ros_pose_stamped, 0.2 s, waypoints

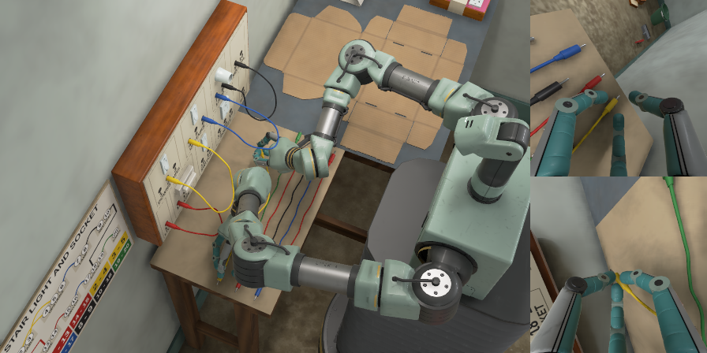R 571 -127 65, 73 -27 -63, -30 70 -65, 8, tips 0 -13 147, 11 4 144, -10 3 143. L 516 221 42, 0 72 -69, 0 69 72, 35, tips 0 25 147, 23 -13 146, -22 -13 146. Base. Camera 155 766 1660, 20 -45 -87, -91 -41 0
right_pose: {position: {x: 0.5709, y: -0.1265, z: 0.0646}, orientation: {x: -0.281, y: 0.858, z: -0.268, w: 0.335}}
right_gripper: {position: 0.0078}
right_thumb: {thumb_x: 0.0000, thumb_y: -0.0135, thumb_z: 0.1466}
right_index: {index_x: 0.0112, index_y: 0.0044, index_z: 0.1442}
right_middle: {middle_x: -0.0097, middle_y: 0.0032, middle_z: 0.1430}
left_pose: {position: {x: 0.5157, y: 0.2208, z: 0.0421}, orientation: {x: 0.002, y: -0.919, z: -0.394, w: 0.001}}
left_gripper: {position: 0.0355}
left_thumb: {thumb_x: 0.0000, thumb_y: 0.0254, thumb_z: 0.1470}
left_index: {index_x: 0.0225, index_y: -0.0133, index_z: 0.1463}
left_middle: {middle_x: -0.0223, middle_y: -0.0128, middle_z: 0.1465}
base: {forward: 0.0000, left: 0.0000, turn_left: 0.000}

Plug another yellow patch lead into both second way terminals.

right_pose: {position: {x: 0.5709, y: -0.1266, z: 0.0647}, orientation: {x: -0.281, y: 0.858, z: -0.268, w: 0.335}}
right_gripper: {position: 0.0000}
right_thumb: {thumb_x: 0.0000, thumb_y: -0.0134, thumb_z: 0.1466}
right_index: {index_x: 0.0017, index_y: 0.0040, index_z: 0.1398}
right_middle: {middle_x: -0.0018, middle_y: 0.0029, middle_z: 0.1396}
left_pose: {position: {x: 0.5181, y: 0.2218, z: 0.0373}, orientation: {x: 0.007, y: -0.920, z: -0.391, w: 0.001}}
left_gripper: {position: 0.0260}
left_thumb: {thumb_x: 0.0000, thumb_y: 0.0190, thumb_z: 0.1464}
left_index: {index_x: 0.0196, index_y: -0.0113, index_z: 0.1463}
left_middle: {middle_x: -0.0188, middle_y: -0.0108, middle_z: 0.1464}
base: {forward: 0.0002, left: 0.0000, turn_left: 0.000}
